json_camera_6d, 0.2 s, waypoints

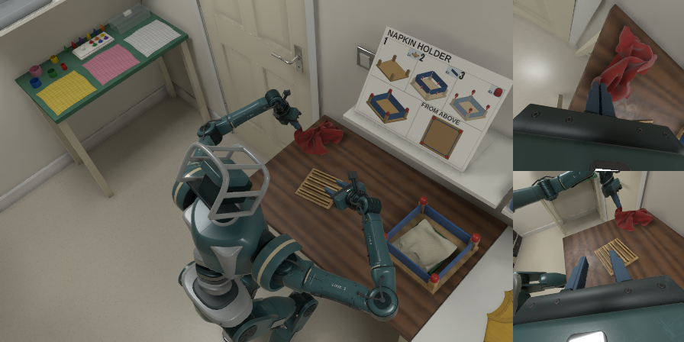R 272 56 1661, -39 -26 88, 84 -49 22, 40. L 179 -199 2074, 52 46 72, 74 18 -65, 2. Base. Camera 2369, -14 -61 -78
{"right": {"position": [0.272, 0.056, 1.661], "rotation": [-0.378, -0.828, -0.414, 0.841, -0.494, 0.221], "gripper": 0.040}, "left": {"position": [0.179, -0.199, 2.074], "rotation": [0.432, -0.867, 0.248, 0.737, 0.181, -0.651], "gripper": 0.002}, "base": [0.000, 0.000, 0.000]}

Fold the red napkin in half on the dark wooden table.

{"right": {"position": [0.273, 0.056, 1.661], "rotation": [-0.377, -0.828, -0.414, 0.841, -0.494, 0.221], "gripper": 0.040}, "left": {"position": [0.180, -0.203, 2.059], "rotation": [0.411, -0.871, 0.268, 0.766, 0.171, -0.620], "gripper": 0.005}, "base": [0.000, 0.000, 0.000]}
